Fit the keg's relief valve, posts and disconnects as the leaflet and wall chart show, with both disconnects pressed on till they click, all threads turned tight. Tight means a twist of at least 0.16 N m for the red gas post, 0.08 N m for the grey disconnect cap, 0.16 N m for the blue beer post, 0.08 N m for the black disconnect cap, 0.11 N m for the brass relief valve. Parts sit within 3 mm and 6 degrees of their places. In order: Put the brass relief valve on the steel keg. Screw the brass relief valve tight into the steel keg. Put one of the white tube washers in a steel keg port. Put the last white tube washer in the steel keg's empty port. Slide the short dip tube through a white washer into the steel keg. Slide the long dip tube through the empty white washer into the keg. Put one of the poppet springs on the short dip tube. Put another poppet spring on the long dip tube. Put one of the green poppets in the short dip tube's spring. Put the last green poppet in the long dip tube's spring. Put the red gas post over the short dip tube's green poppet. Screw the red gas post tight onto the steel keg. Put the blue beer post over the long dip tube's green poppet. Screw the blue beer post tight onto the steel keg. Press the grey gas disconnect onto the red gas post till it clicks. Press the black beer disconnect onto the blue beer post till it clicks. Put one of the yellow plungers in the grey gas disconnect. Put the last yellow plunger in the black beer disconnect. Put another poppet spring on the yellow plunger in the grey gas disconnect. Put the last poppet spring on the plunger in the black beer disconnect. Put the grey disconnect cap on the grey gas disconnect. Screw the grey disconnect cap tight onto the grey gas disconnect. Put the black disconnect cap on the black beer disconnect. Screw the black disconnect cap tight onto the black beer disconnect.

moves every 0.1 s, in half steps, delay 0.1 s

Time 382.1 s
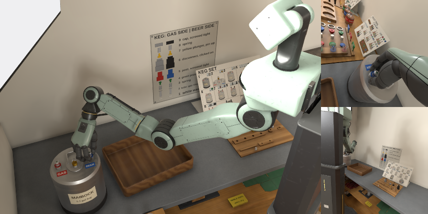C540 R416774501501600500451500413019t519536649i531573651m508576650r487549579e499741492

R500498500500580500500t502514496r500500497
R500498500499582501500m499493498r500500497
R499498501501582501500r500500497
R499498501501582501500r500501497
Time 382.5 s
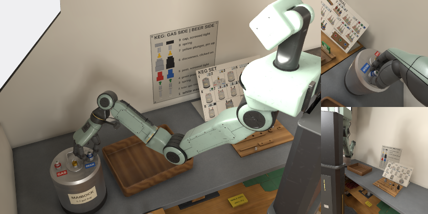C540 R416774501501600499410500456017t520538648i532573650m508576649r487549574e510754485

R499498501501580501500m500494498r500501497
R499498501500578500500
R499500501500578500500t500514496r500501497
R499498501501578499500
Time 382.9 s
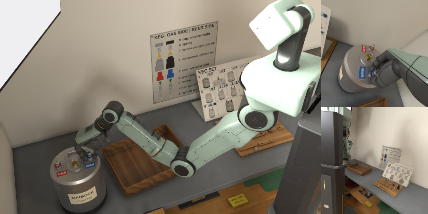C540 R416774501500600499402500517017t521538649i532573650m508575650r487550571e516761476

R500498503501580499500
R500500503503580500500m500495498r500501498
R500498503503582500500
R500498503501584499500
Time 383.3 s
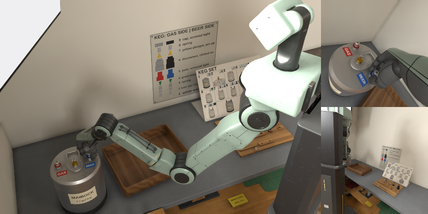C540 R416774501499600499436500576017t520538649i532573650m508575650r486551568e511760466

R502498504500584497500
R502498504501582499500t500511497i498494498m500496498
R503498503501556499500t500504499i499498499m500498499
R503498503500524497500t500501500i500501500m500501500
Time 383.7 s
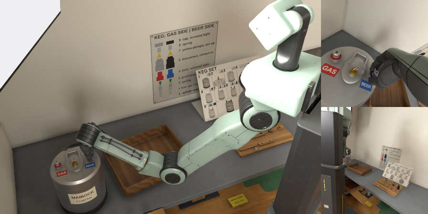C540 R415774501499600500486500599017t520537649i532572650m508575649r486551567e502753463

R503498503500506497500t501500500
R504500501500496497500t501500499i500501500m500501500
R503502500500468500500i500501500m500502500
R501502501500436500500t500499499i500503500m500503500
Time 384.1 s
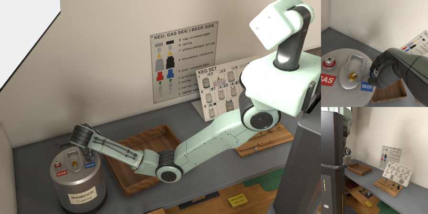C540 R416774501500600500496500600021t521534649i532574650m508576649r486551567e500751463

R501502501500420500500t499496500i500507500m500505500r500499503
R501500501500416500500m500503500r500497507
R501500501500416500500i499503500r500498509
R501502499497418500500t499500500r500498507
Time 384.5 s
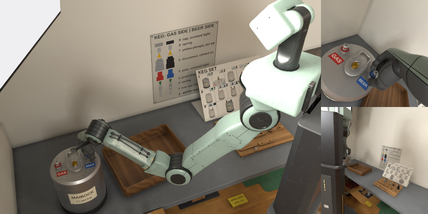C540 R416774502500600501437500578030t520531648i532581650m508580649r487549572e512760467

R500502497497418500500r500500505
R500500500499420501500r500500503
R501500501499420501500r500500502
R500500500499420501500
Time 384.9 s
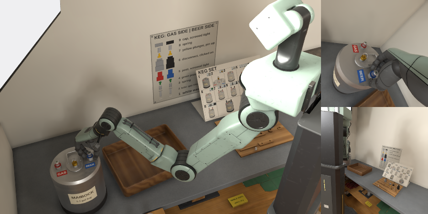C540 R416774501501600501404500527030t519531648i531581650m508580649r487548579e516761475

R500500500497418500500r500500501
R500500500497416500500
R500500500497416500500
R500500500497418500500m500501500
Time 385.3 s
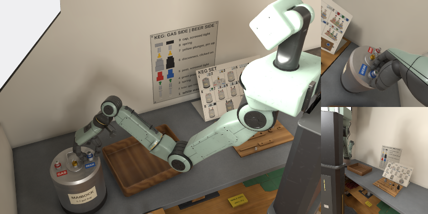C540 R416774501500600501406501465030t519531648i531581650m508580649r487548580e510755485

R500498500497418500500
R500498500497420500500
R500498500497424500500
R500498500499430499500
